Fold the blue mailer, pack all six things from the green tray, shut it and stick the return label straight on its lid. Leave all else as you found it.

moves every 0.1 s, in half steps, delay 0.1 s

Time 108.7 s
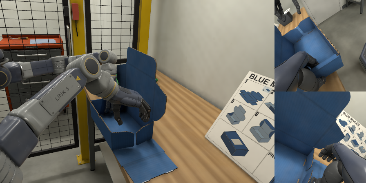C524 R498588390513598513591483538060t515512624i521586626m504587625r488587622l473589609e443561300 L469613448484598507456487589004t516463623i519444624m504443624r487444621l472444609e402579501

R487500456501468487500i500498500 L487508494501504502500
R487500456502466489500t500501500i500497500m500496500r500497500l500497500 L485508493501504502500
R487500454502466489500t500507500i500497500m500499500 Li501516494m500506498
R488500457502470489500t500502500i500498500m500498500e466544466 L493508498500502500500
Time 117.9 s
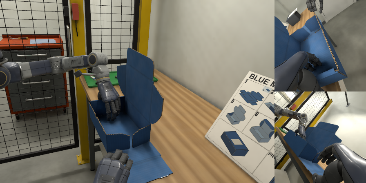C524 R488609354515561578512421560039t515521624i521575625m504575625r488576622l472578610e410626292 L470613441496600507443492582085t514511623i521415625m504407625r488417622l473416609e399580503

Lt500492502
R500500500 Lt500495501i500503500
Lt500497501i500502500
Lt500499501i500501500m500504501
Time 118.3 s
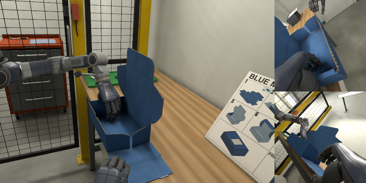C524 R487611353513557581509418557041t515519624i521575625m504575625r488575622l472578610e410627294 L470613441496600507443492582081t515508624i521415625m504408624r488417622l473416609e399580503

hold
Lt500497501
Lt500494502
R501502502 Lt501493502i500502500
Li500503500
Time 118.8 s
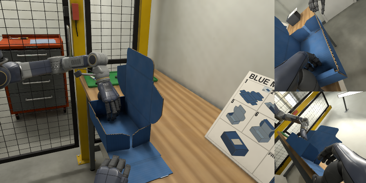C524 R487611353513557581509418557041t515519624i521575625m504575625r488575622l472578610e410627294 L470613441496600507443492582087t514513623i521415625m504407624r488417622l473416609e399580503

Lt501493502
R504504500 Lt500496501i500502500
R517520506 Lt500498501
R533534513 Li500501501m500504501
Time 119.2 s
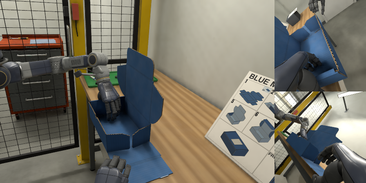C524 R488613354513557581509418557041t515519624i521575625m504575625r488575622l472578610e411628294 L470613441496600507443492582084t514511623i521415625m504407624r488417622l473416609e399580503

R546526521e534486511 Lt501498501
R550504524e543476505 Lt501494502
R534470515500498500500 Lt501492502i500502500
R515440507500492500500 Li500503500m500505501
